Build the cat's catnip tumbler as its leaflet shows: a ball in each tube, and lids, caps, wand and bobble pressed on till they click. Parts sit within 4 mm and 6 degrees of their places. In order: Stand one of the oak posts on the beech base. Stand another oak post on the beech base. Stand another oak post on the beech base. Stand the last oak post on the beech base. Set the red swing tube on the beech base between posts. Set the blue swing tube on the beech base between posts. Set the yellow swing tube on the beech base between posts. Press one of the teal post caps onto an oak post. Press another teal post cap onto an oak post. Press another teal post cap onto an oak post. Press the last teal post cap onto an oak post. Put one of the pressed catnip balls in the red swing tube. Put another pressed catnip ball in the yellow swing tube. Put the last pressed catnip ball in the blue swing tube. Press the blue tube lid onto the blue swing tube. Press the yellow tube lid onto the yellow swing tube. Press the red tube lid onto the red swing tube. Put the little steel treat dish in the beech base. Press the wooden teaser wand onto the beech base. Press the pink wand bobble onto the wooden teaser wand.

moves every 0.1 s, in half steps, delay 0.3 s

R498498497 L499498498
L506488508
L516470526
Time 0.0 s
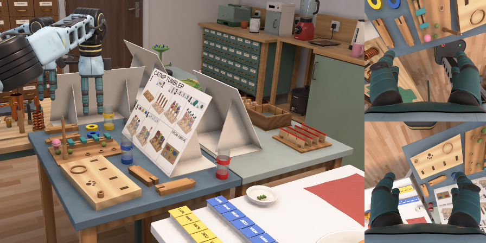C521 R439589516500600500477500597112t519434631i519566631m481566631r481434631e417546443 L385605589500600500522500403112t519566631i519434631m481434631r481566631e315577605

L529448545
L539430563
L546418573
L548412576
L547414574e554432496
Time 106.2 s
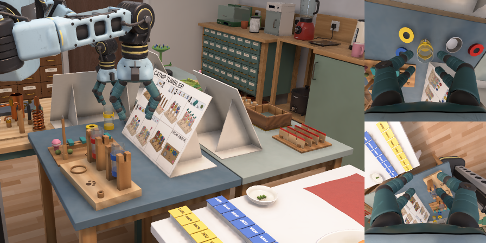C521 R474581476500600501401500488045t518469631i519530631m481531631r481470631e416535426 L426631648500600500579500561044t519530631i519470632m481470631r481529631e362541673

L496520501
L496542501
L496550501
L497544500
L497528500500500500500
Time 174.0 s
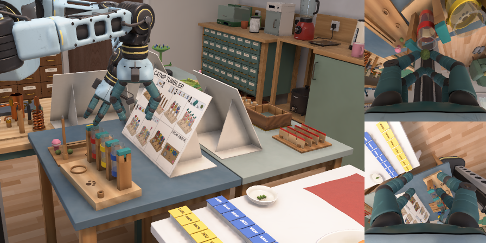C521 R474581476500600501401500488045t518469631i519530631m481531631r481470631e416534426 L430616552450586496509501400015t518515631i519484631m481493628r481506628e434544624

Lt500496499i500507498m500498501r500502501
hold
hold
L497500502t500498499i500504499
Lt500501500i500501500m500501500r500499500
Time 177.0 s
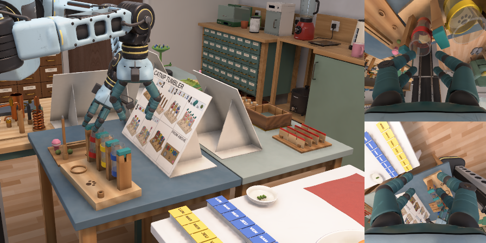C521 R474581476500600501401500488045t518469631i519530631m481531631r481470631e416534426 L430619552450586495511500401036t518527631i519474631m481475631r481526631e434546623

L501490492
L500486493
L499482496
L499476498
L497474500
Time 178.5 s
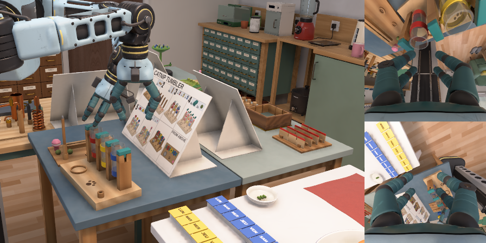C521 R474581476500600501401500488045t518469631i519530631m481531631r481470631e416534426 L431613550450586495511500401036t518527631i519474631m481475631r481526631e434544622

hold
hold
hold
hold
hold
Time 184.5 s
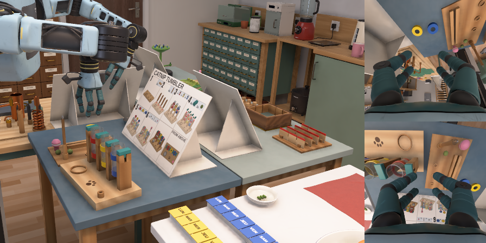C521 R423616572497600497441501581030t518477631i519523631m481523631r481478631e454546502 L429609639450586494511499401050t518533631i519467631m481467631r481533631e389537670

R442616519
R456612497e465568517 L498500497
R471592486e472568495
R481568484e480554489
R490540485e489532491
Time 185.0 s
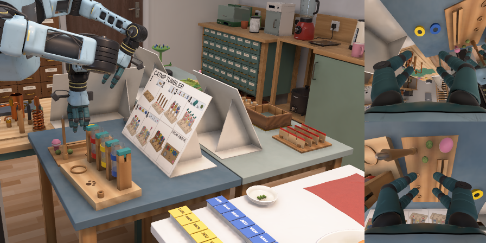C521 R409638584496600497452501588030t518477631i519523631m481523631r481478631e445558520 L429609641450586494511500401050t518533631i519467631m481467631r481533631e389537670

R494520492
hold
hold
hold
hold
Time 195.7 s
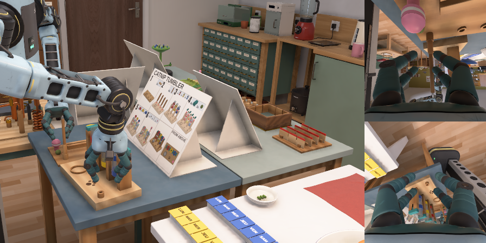C521 R456621473487598517402490483037t518474631i519526631m481526631r481474631e405541422 L394641577526562426595496530029t518523631i519477631m481477631r481523631e360555671

hold
hold
hold
hold
hold
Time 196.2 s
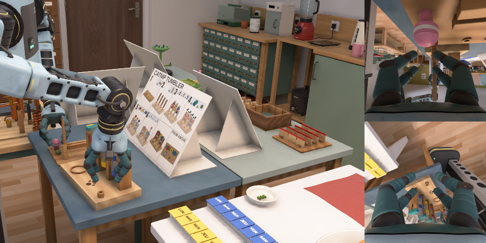C521 R456621473487598517402490483037t518474631i519526631m481526631r481474631e405541422 L392646576529559425593500536029t518523631i519477631m481477631r481523631e355560668

hold
hold
L498500504
R497500502
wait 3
L500522500
L502542499
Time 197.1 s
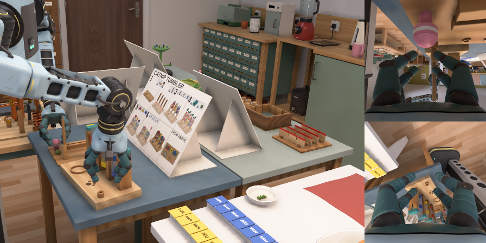C521 R456621473488598517402490483037t518474631i519526631m481526631r481474631e405541422 L392646577529559425593500536029t518523631i519477631m481477631r481523631e355560669

L503552498e519538489
L502544496
L500528497
hold
hold
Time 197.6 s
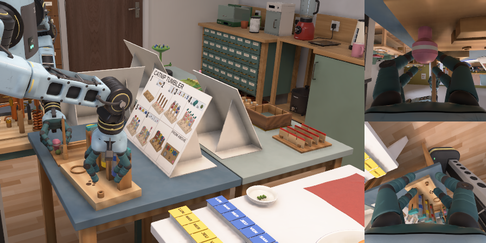C521 R456621473488598517402490483037t518474631i519526631m481526631r481474631e405541422 L393652576529559424593500536029t518523631i519477631m481477631r481523631e357564667

L498502501t500494500i500506500m500506500r500494500
Li500511500m500511500r500489500
Lt500494500i500510500
Lt500494500i500505500m500505500r500495500
Lt500497499i500502499m500501499r500498499
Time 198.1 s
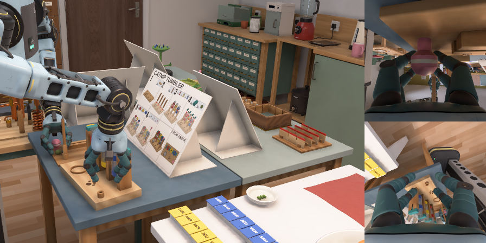C521 R456621473488598517402490483037t518474631i519526631m481526631r481474631e405541422 L393655576529559425593500536025t518520631i519480631m481479631r481521631e358566666

Lt500494497i500508496m500505497r500494497
Lt500491496i500514494m500511495r500489495
Lt500490496i500516493m500512495r500488495
Li500516494
hold
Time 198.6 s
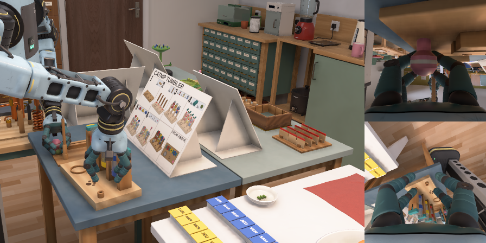C521 R456621473487598517402490483037t518474631i519526631m481526631r481474631e405541422 L393655576529559425593500536016t518516631i519484631m481488630r481511630e358566666

L498494501
L498470504
L499444508
L514428512
L532424514503498500500
L550436516506498501500
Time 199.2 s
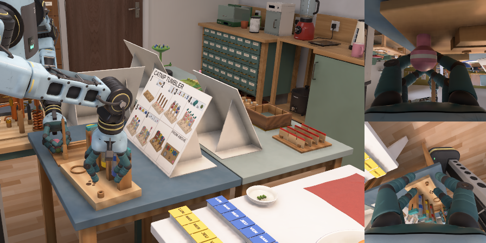C521 R456621473487598517402490483037t518474631i519526631m481526631r481474631e405541422 L393652577529559425593500536015t518516631i519485631m481493628r481506628e358565667

L562450515507500500500
L568460516506500498500
L578464516508502497500
L598460517511506495500
L618454515515510490500e556486503
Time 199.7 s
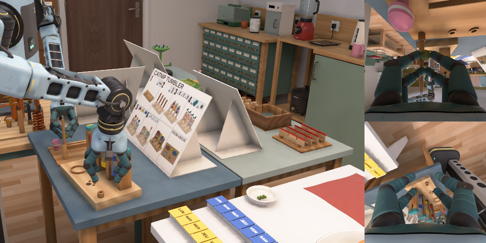C521 R456621473487598517402490483037t518474631i519526631m481526631r481474631e405541422 L401639580529562427593499537015t518516631i519485631m481493628r481506628e361554671

L631448509520512486500
L635448498522512487500
L635448483524510488500
L632448466523506491500
L622448444520498498500e617524464
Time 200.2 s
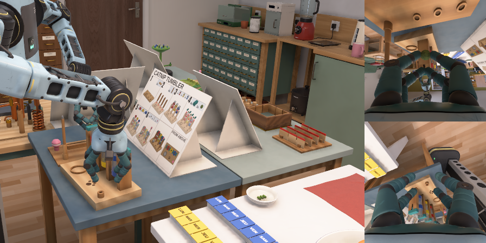C521 R456621473488598517402490483037t518474631i519526631m481526631r481474631e405541422 L424631582529567432595491531015t518516631i519485631m481493628r481506628e370551672

L609450421516490506500e629522451
L588452399512480511500
L568456381509472516500
R497498500 L549462368507466520500
L530466359505462521500e619534384
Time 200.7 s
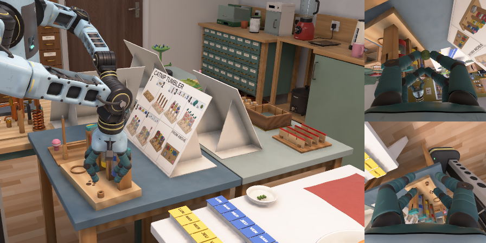C521 R456621473488598517402490483037t518474631i519526631m481526631r481474631e405541422 L447622574529575441595485527015t518516631i519485631m481493628r481506628e392555667

L515472355504464519500
L503476354504466517500
L495482357505472514500e578520357
L489488369504480509500e564504365
L487498392503486505500e546498385
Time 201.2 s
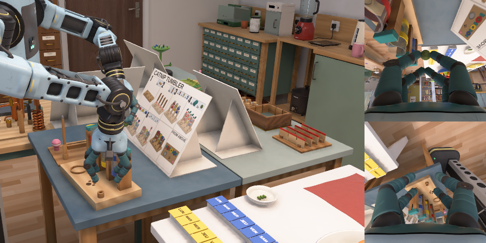C521 R456621473487598517402490483037t518474631i519526631m481526631r481474631e404541422 L458615545529583453587497548015t518516631i519485631m481493628r481506628e417562647

L488510420504492502500
L491524455
L493530480
L497522495
hold
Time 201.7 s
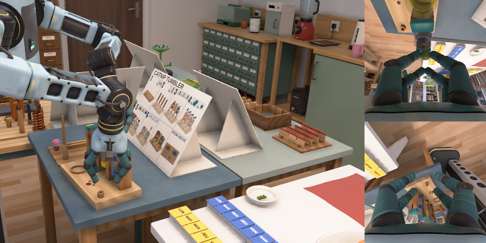C521 R456621473487598517402490483037t518474631i519526631m481526631r481474631e404541422 L457614522529587460581500559015t518516631i519485631m481493628r481506628e430564621

L497504502
hold
hold
hold
hold
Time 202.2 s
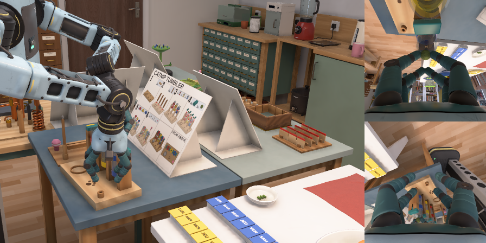C521 R456621473487598517402490483037t518474631i519526631m481526631r481474631e404541422 L457617520530587460581500559015t518516631i519485631m481493628r481506628e430565618

hold
L497498502
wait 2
Lt500495499i500510497m500503499r500497499
Lt500499500i500502500m500501500r500499500
Lt500502500i500498500m500498500r500502500
Lt500504500i500496500m500496500r500504500
Lt500508500i500492500m500490501r500511501
Lt500510500i500490499m500486502r500515502
Lt500506500i500493500m500486503r500514503
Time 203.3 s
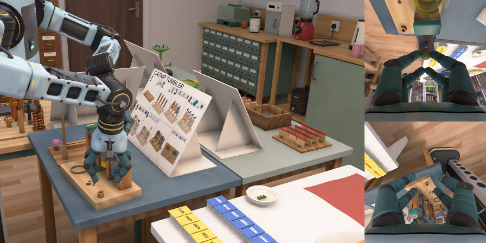C521 R456621473487598517402490483037t518474631i519526631m481526631r481474631e404541422 L457617520530587460581500559017t518517631i519484632m481493628r481507628e430566618

Lm500490502r500510502
Li500499500m500494501r500506501
hold
Lm500498500r500502500
hold
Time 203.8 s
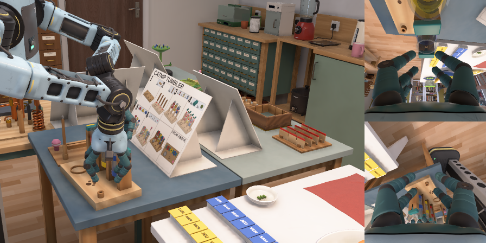C521 R456621473487598517402490483037t518474631i519526631m481526631r481474631e404541422 L457617520530587460581500559036t518526631i519474631m481477631r481523631e430566618

Lr500501500
hold
hold
hold
hold
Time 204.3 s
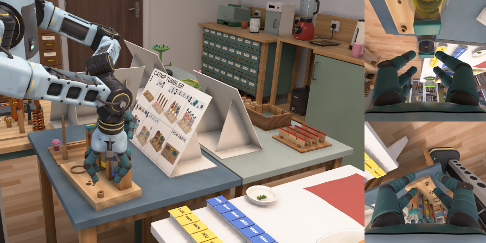C521 R456621473487598517402490483037t518474631i519526631m481526631r481474631e404541422 L457617520530587460581500559036t518526631i519474631m481474631r481526631e430566618

hold
hold
hold
hold
hold
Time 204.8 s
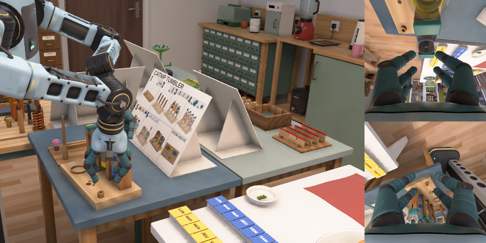C521 R456621473487598517402490483037t518474631i519526631m481526631r481474631e404541422 L457617520530587460581500559036t518526631i519474631m481474631r481526631e430566618

L496472512501500502500
L494448526504502502500t500506500i500494500m500493500r500506500
L489444561507504503500i500493500r500507500
L483458598510504503500t500506500
L478482625512506506500e472470600
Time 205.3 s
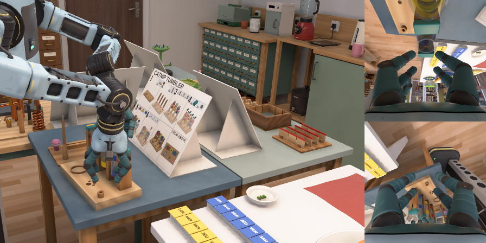C521 R456621473487598517402490483037t518474631i519526631m481526631r481474631e404541422 L457615521529587460581500559036t518527631i519474631m481474631r481526631e430565618

L474502640515506507500e459472609
L470518641516508508500
L466530639519508509500
L463538638519510509500
L459544636519510509500
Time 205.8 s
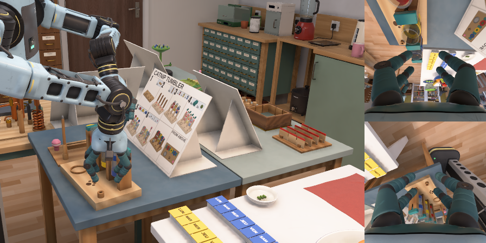C521 R456621473487598517402490483037t518474631i519526631m481526631r481474631e404541422 L453610542525590466583498556049t518533631i519468631m481468631r481532631e426559634

L453548635520510511500e424482580
L448550632520510511500e423480571
L446552628520510511500
L442556626520510511500
L438558624518510512500
